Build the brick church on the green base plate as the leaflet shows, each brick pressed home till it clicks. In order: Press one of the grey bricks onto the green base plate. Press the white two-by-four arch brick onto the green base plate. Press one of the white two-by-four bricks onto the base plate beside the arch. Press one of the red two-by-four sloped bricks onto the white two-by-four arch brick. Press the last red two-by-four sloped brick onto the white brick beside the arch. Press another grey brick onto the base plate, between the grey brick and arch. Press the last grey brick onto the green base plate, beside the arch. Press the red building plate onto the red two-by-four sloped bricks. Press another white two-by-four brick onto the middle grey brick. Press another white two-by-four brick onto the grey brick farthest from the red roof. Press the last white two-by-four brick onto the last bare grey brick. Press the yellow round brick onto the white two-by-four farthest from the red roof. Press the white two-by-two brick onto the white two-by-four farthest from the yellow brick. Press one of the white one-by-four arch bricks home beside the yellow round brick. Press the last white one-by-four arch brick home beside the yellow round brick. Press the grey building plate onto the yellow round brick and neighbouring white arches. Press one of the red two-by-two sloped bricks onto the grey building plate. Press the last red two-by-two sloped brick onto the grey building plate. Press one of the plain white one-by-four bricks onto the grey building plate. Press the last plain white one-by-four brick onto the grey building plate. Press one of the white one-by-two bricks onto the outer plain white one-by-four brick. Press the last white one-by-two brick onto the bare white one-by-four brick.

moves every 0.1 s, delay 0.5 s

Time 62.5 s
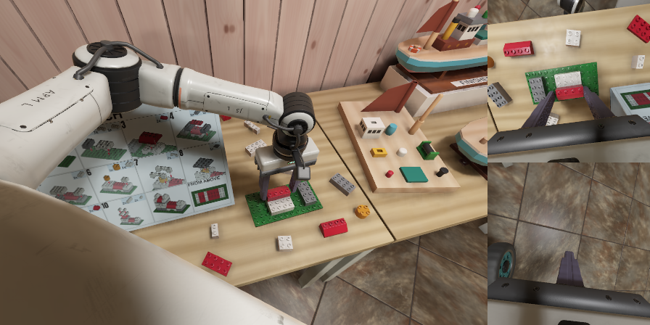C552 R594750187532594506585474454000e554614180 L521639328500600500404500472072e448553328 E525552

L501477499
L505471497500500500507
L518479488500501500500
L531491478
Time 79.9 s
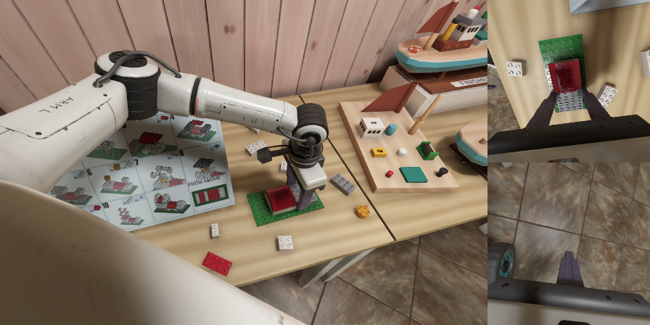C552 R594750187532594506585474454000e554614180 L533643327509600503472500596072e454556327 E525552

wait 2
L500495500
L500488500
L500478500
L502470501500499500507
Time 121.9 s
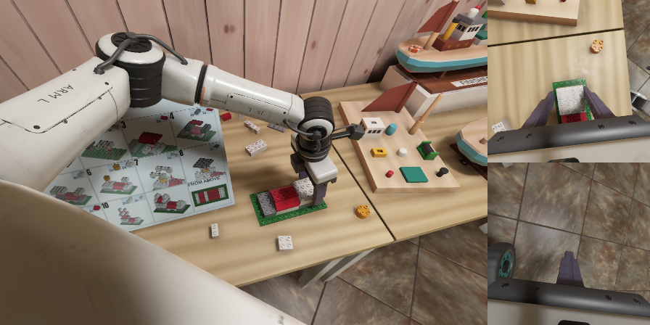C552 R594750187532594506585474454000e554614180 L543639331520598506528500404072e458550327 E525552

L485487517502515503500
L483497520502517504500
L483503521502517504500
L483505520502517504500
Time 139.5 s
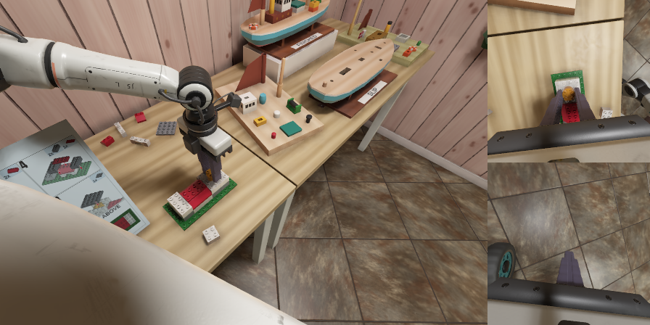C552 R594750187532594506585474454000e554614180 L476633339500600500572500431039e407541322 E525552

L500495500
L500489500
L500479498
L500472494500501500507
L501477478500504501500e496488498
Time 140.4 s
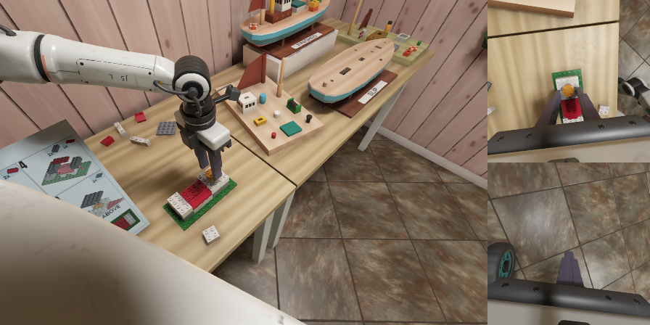C552 R594750187532594506585474454000e554614180 L476626338501600500572499431041e405540321 E525552

L502520459499508501500
L501525467499506500500
L501524476500505499500
L501518484500503500500e508507504
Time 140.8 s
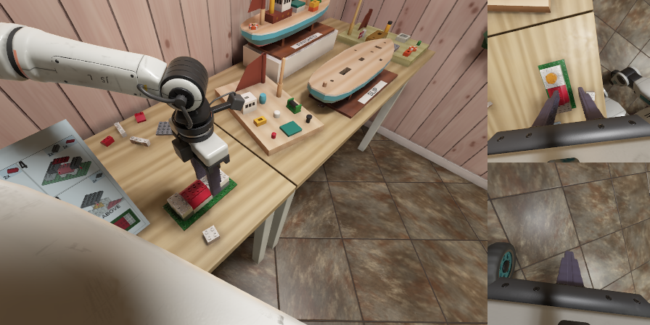C552 R595750187532594506585474454000e554614180 L477621319501600501562500422048e404537320 E525552

L501511491
L501505496499501500500
hold
hold
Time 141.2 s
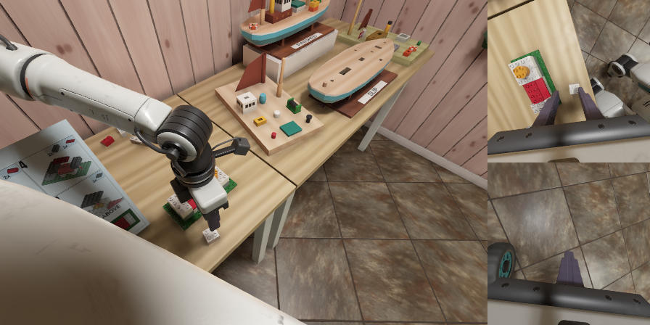C552 R595750187532594506585474454000e554614180 L478631304500600500554500416048e408542322 E525552

hold
L500505501
L500511501
L499516500
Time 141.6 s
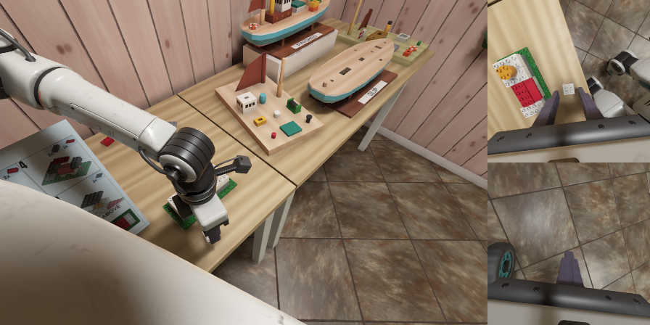C552 R595750187532594506585474454000e554614180 L478634301500600499553500415048e410543323 E525552

L500519500501499500500
L500516500
L500511500500500499460
L500506499500500499460
L500503500500500500460
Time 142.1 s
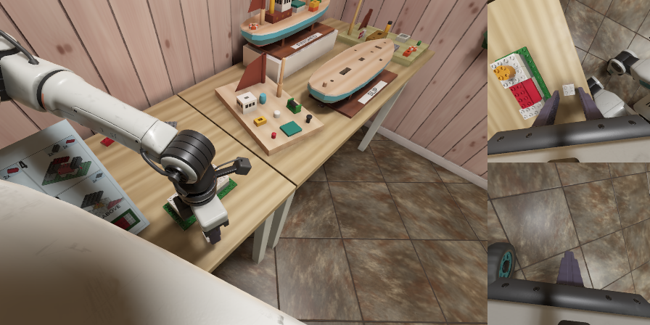C552 R594750187532594506585474454000e554614180 L478637301500600499553500415048e410546323 E525552

hold
L500500500500500500469
hold
hold
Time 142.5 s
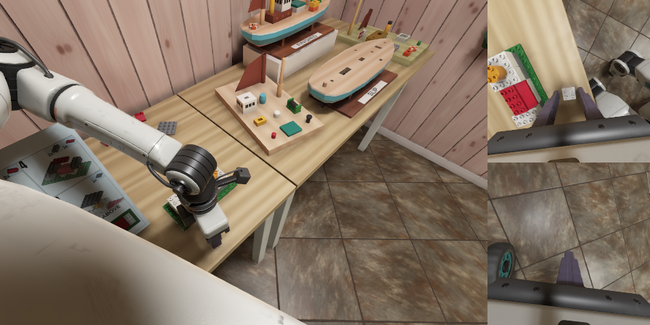C552 R594750187532594506585474454000e554614180 L478643301500600500553500415048e411549323 E525552

hold
hold
hold
hold
L500495500
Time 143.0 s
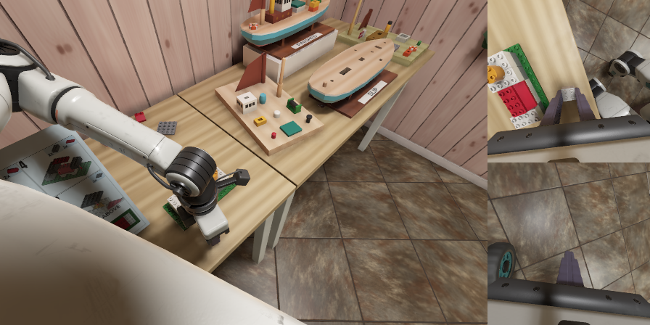C552 R594750187532594506585474454000e554614180 L478644301500600500553500415030e411549323 E525552

L500487500
L500476500
L498467501e493480499
L492461507500497500500
L483461514500494501500
L473472522499491501500
L467486527499489500500
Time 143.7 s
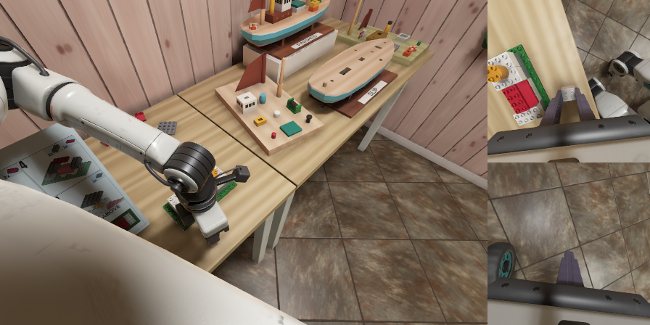C552 R594750187532594506585474454000e554614180 L478638301500600500553500415030e410546323 E525552

L467500527500489500500
L471508524501490501500
L480509517500493501500
L489506510500496500500
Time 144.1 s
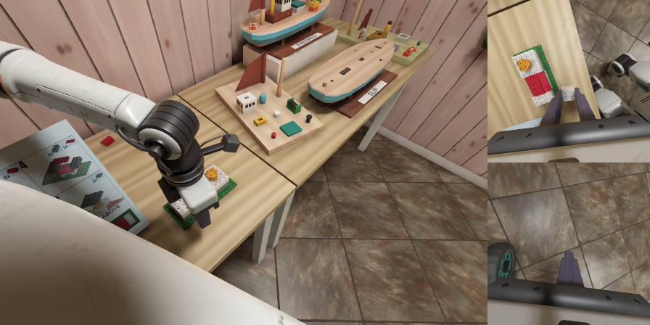C552 R594750187532594506585474454000e554614180 L471622307500600500560500420030e398538317 E525552

L495503504
L498501501
hold
hold
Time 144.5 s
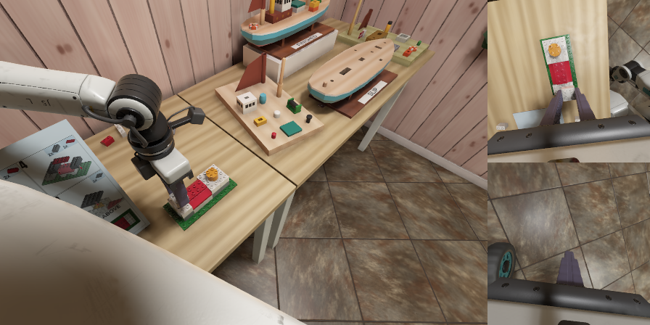C552 R595750187532594506585474454000e554614180 L458624318500600499571499430030e386539307 E525552

hold
L501506500
L500512500
L500515500
L500515500
L500512501
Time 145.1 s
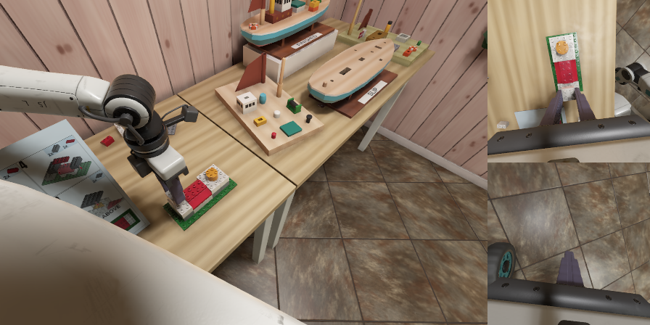C552 R594750187532594506585474454000e554614180 L457625319500600500572500431030e385539306 E525552

L500510500
L500509500e504499504
L500510500
hold
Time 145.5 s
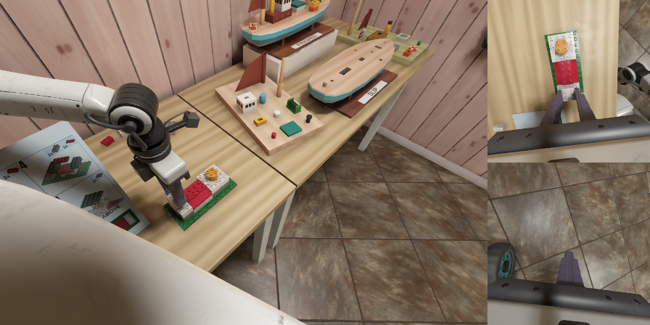C552 R595750187532594506585474454000e554614180 L457629318500600499572500431030e386540307 E525552

L499509500500500500510
L499506500
L500502500
L500501500
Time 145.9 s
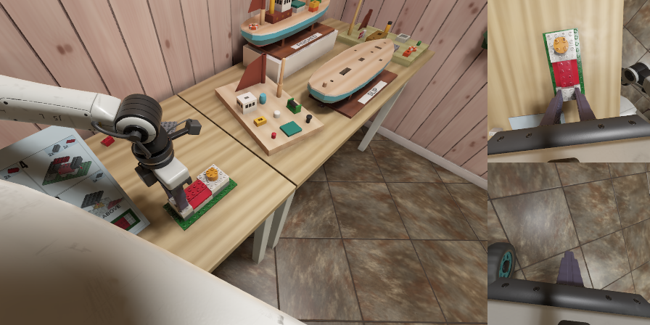C552 R594750187532594506585474454000e554614180 L457633319500600500572500431030e387541308 E525552

hold
hold
hold
hold
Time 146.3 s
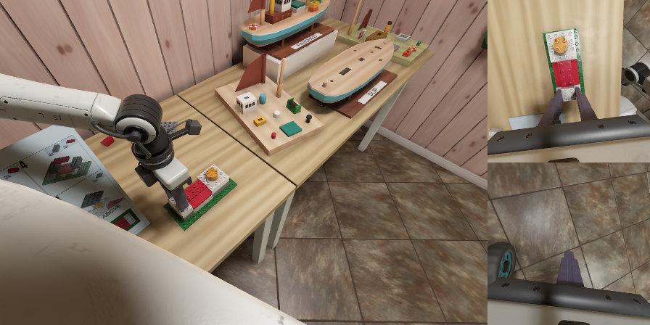C552 R595750187532594506585474454000e554614180 L457633319500600500572500431040e387541308 E525552

hold
L500494500
L499486501
L495477507500498500500
L489474514500497500540
L480485527500494500500
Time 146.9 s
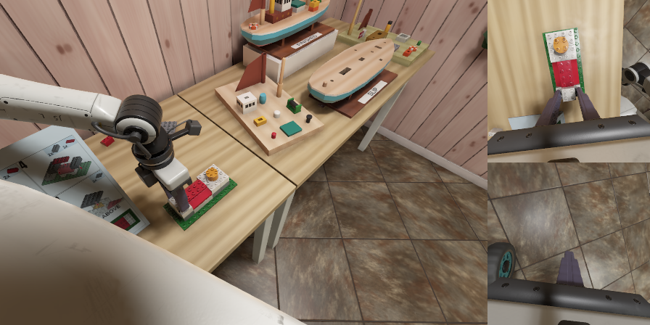C552 R594750187532594506585474454000e554614180 L457633319500600500572500431040e387541308 E525552

L472499538499491501500
L468506543499490501500
L468506543500490500500
L468504544501490500500
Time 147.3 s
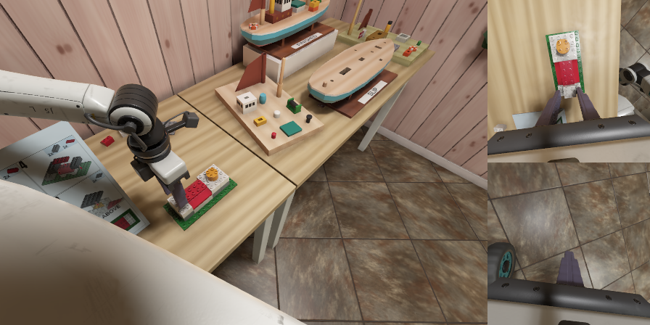C552 R594750187532594506585474454000e554614180 L456627320500600500573500432040e385539306 E525552

L468503544501490500500
L468505543501490501500
L468507543501490501500e508497510
L469511543501491500500
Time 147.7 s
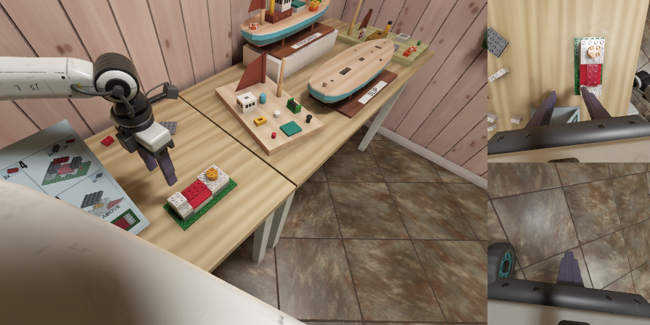C552 R594750187532594506585474454000e554614180 L443625338500600499582499443080e380539300 E525552

L470514542501491500500
L472517537501491501500
L477516532501493501500
L484512523501495500500
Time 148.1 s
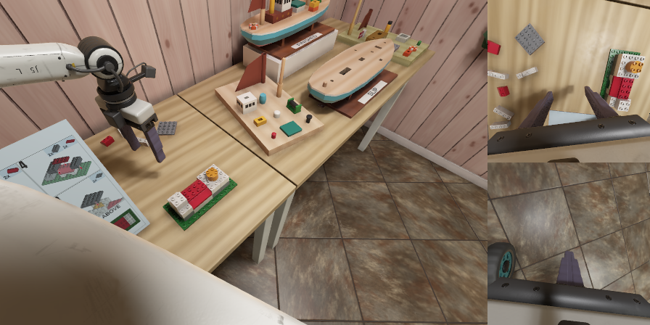C552 R595750187532594506585474454000e554614180 L428627357500600499590500456080e382539303 E525552

L490508514501497500500
L495504506501498501500
hold
hold
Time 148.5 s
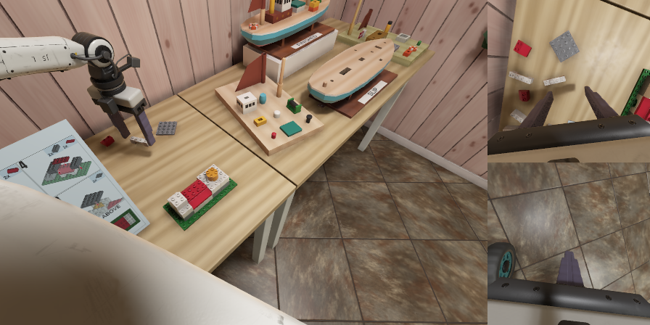C552 R595750187532594506585474454000e554614180 L415633374500600499595500469080e390541310 E525552

L499504500
L499508499
L499513499
L499516499
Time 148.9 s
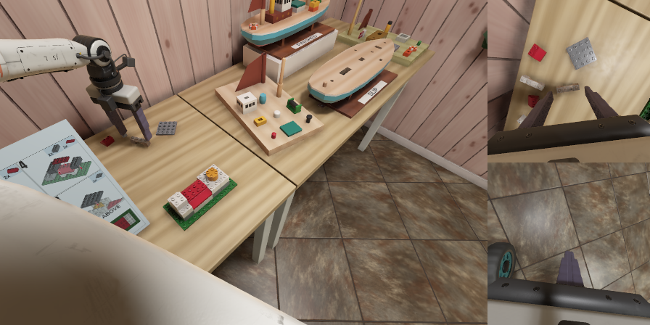C552 R595750187532594506585474454000e554614180 L412636380500600500596500473080e392542312 E525552

L500513500
L500508500500500500460
L500504500500499500460
L500503500500499500460
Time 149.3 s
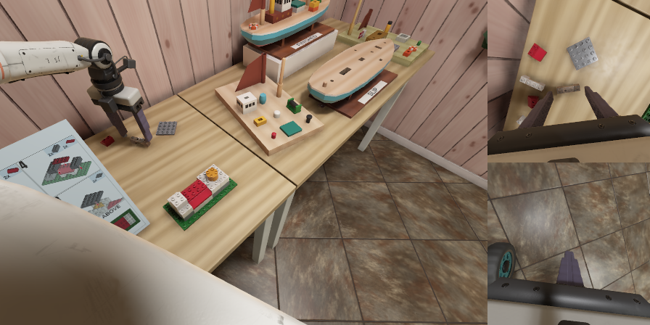C552 R595750187532594506585474454000e554614180 L411638380500600500596500473080e392543312 E525552

L500501500500500500460
L500501500500501500490
L500501500500500500490
L500501500500500500490
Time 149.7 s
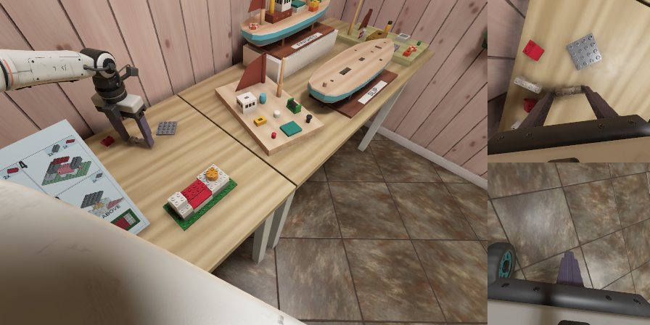C552 R594750187532594506585474454000e554614180 L411643379500600500596500473080e393545313 E525552

hold
hold
hold
hold
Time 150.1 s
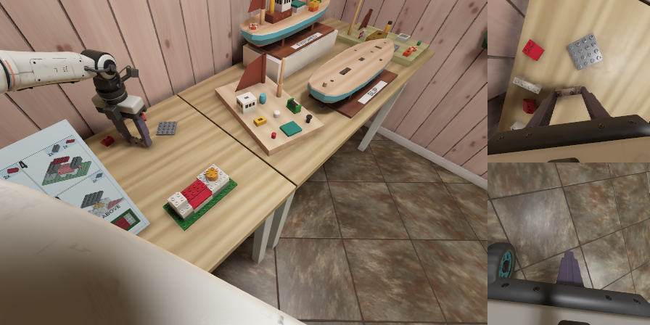C552 R594750187532594506585474454000e554614180 L411644380500600500596500473062e394545313 E525552

L500494500
L501486499
L505474497500498500500
L511467493500495500500
L524473484500489500500
L537483476499483500500e494490494
L542490473499481500500
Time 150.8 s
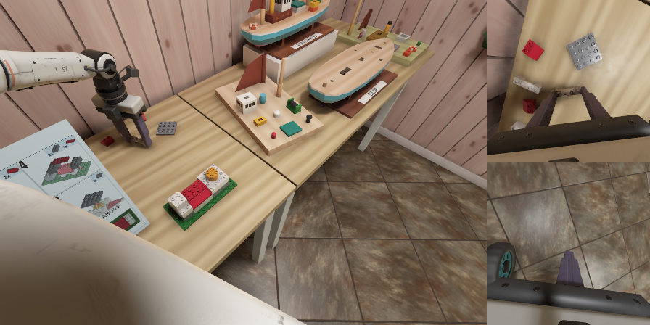C552 R595750187532594506585474454000e554614180 L411642379500600500596500473062e393544312 E525552

L543493472499481500500
L543493472499481499500
L543491472500481499500
L543490472500481500500
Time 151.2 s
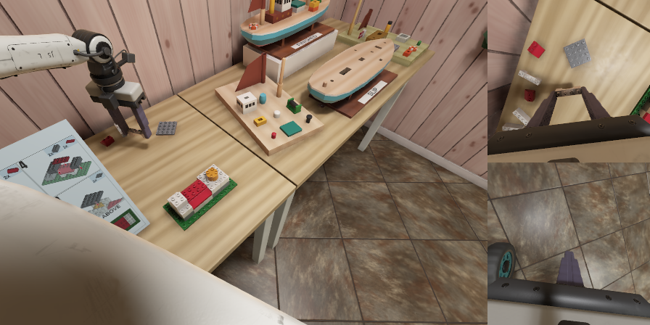C552 R595750187532594506585474454000e554614180 L420630374500600501599500486062e388539309 E525552

L543490473499481500500e512494510
L543492473499481499500e515493512
L542495472499480499500
L542498472499480500500
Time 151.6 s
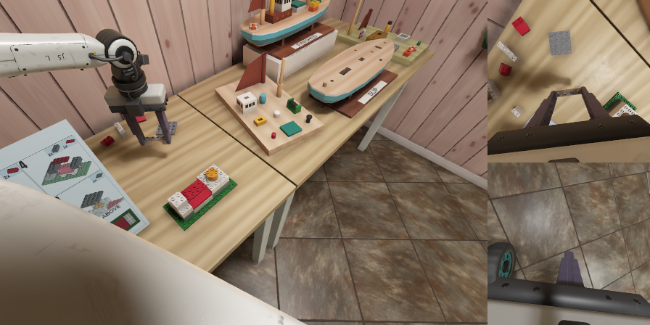C552 R594750187532594506585474454000e554614180 L439626362500600500599500515062e389538310 E525552

L542502473499481500500
L540505475500483500500
L534506478500485499500
L524504484500489499500e518499509
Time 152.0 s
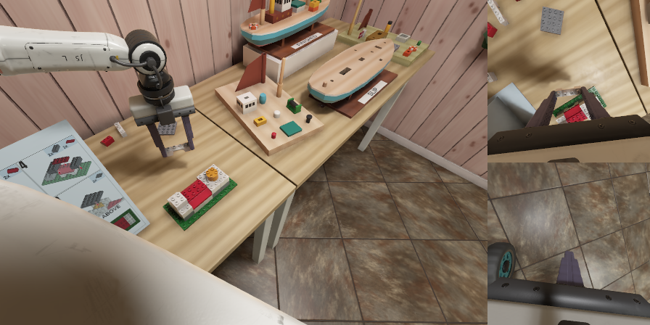C552 R594750187532594506585474454000e554614180 L458622349500600500590500543062e395536315 E525552

L515502491500493500500
L507501496
hold
L499500500500500499500
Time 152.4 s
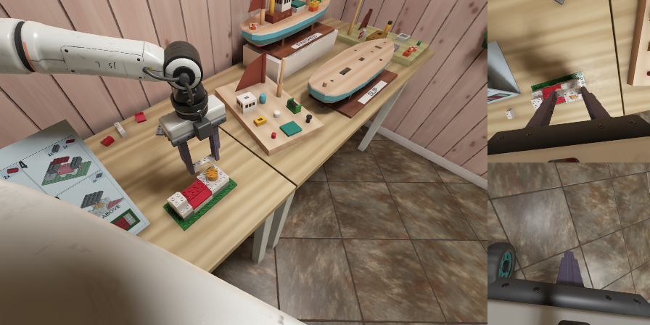C552 R594750187532594506585474454000e554614180 L476623338499600500575501566062e407536322 E525552

hold
L500500500
L501501500
L501505500
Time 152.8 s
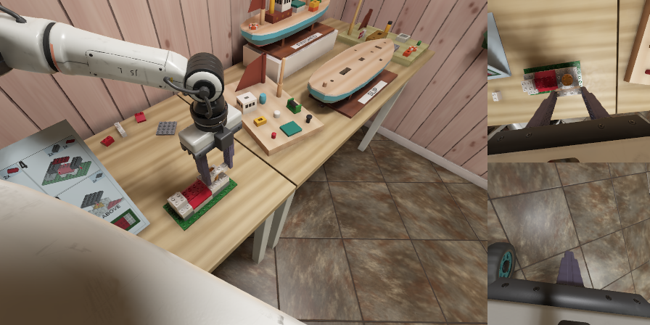C552 R594750187532594506585474454000e554614180 L482624334499600500569500572062e410536323 E525552

L501509499
L500513500
L500515501
L500513500
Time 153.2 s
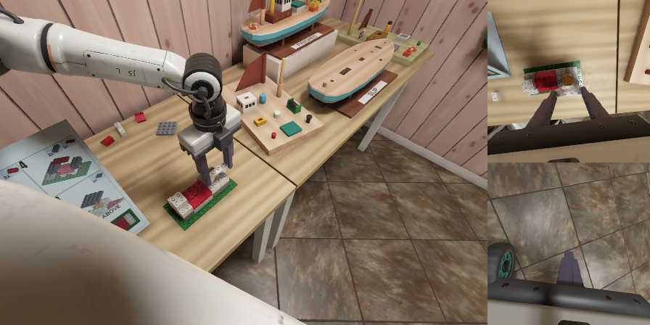C552 R595750187532594506585474454000e554614180 L482624334500600500569500572062e410536323 E525552

L500509500
L500508500
L499510500
L499514500
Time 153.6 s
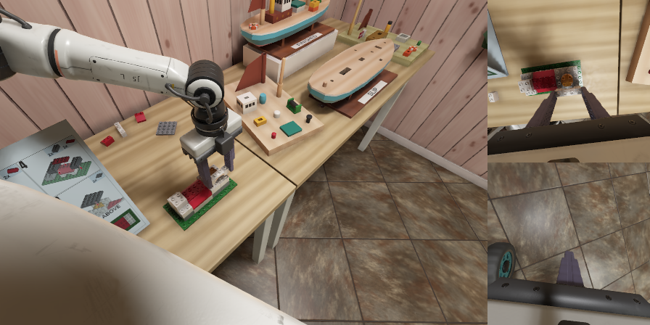C552 R594750187532594506585474454000e554614180 L482629334500600500569500572062e411538324 E525552

L499516499498499500500
L498514499
hold
L498509499498500501500
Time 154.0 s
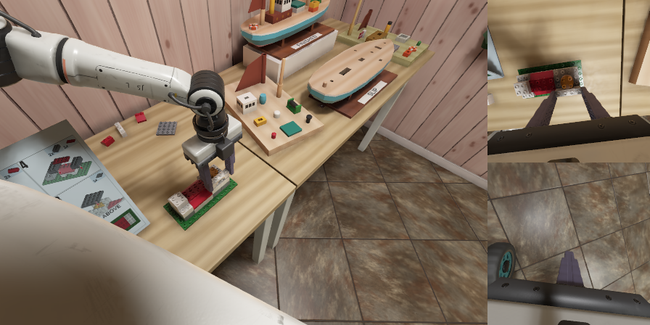C552 R595750187532594506585474454000e554614180 L482632335500600501569499572062e411540324 E525552

L498505499
L498504499
hold
hold
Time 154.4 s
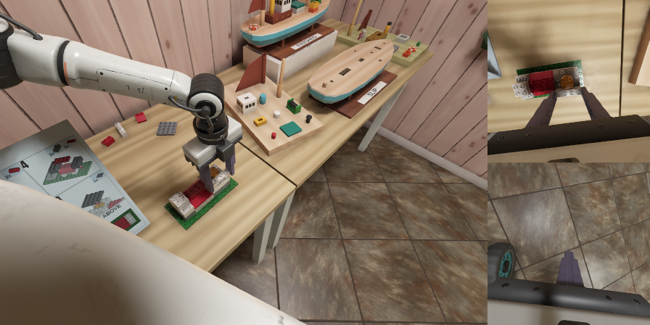C552 R595750187532594506585474454000e554614181 L482633335501600502569498572063e411540324 E525552

L498502500
L498501500
L499498500499499501500
L501495501
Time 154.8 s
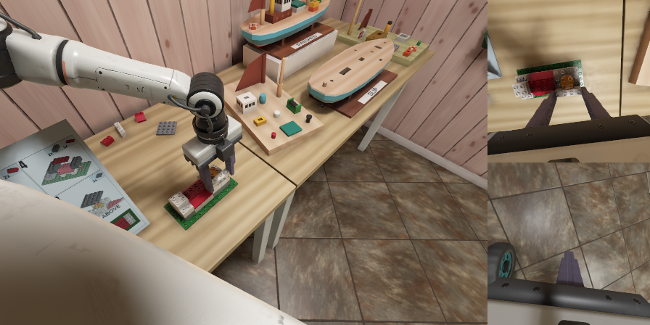C552 R594750187532594506585474454000e554614180 L482632334501600501569499572063e411540324 E525552

L502494501
hold
hold
hold
L500500500499499500500
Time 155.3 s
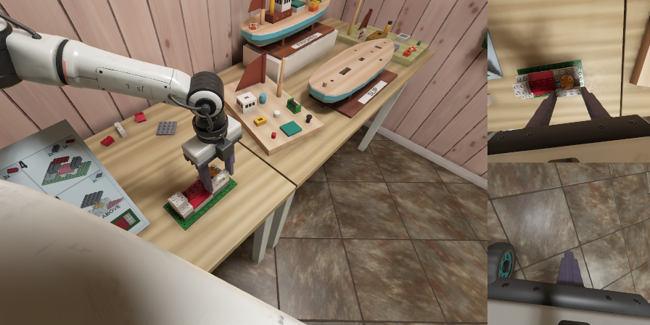C552 R595750187532594506585474454000e554614180 L482632334500600500569500573063e412540324 E525552

L500501500
L501502500498500500500
L501502499
L501502499498501500500
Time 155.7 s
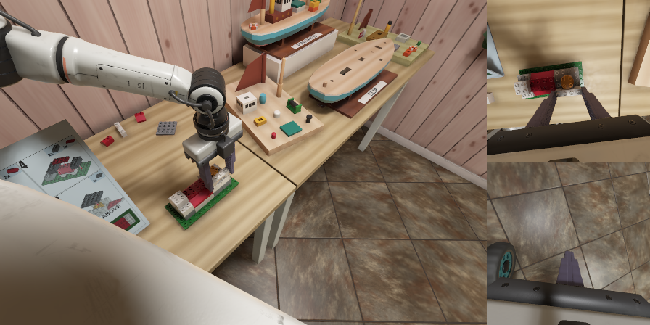C552 R594750187532594506585474454000e554614180 L482631334500600500569500573063e412539324 E525552

L501502499
L501502499498500500500
L500502499
L500503499499500500500
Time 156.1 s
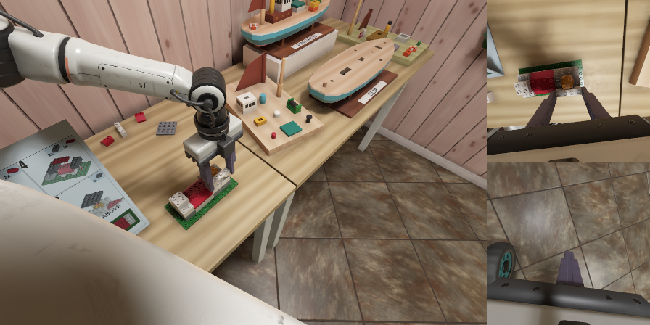C552 R595750187532594506585474454000e554614180 L483631334500600498568502573063e412540324 E525552

L500503499499500500500
L500503499499500500500
hold
hold
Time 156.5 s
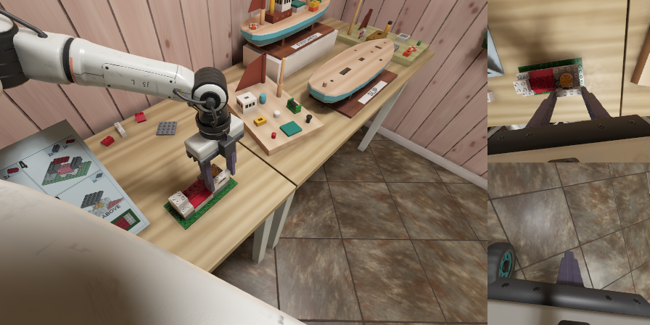C552 R594750187532594506585474454000e554614180 L483632334500600495569504573063e413540324 E525552

L500500500
L500498500
L498497502500499500500
L497498503
hold
L499500501
